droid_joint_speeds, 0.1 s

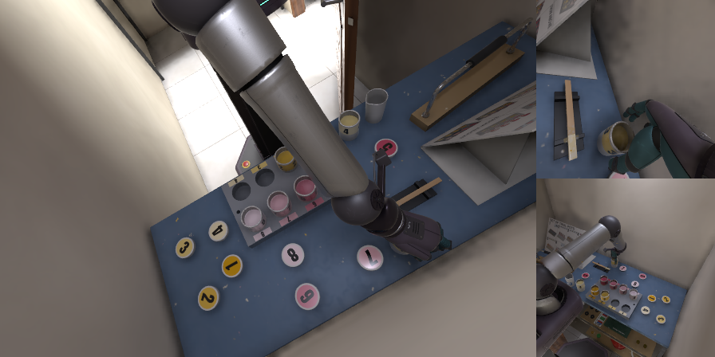R joints 10 80 19 63 37 20 -90, 690 99 78, -1 0 -100, 69 73 0, 76, tips 15 3 125, 24 95 126, 6 94 125, -10 40 65, -21 39 59. Torso joints 875. Base. Camera 733 -88 697, -47 -2 -88, 43 87 -25

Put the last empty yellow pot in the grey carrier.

[0.01, 0.03, 0.02, -0.01, -0.01, -0.02, -0.02, 0.26, 0.000, 0.009, -0.002, 0.000, 0.000, 0.000, 0.000, -0.015, 0.000, 0.000, 0.000, 0.000, 0.000, 0.000, 0.000, 0.000, 0.000, 0.000, 0.00]
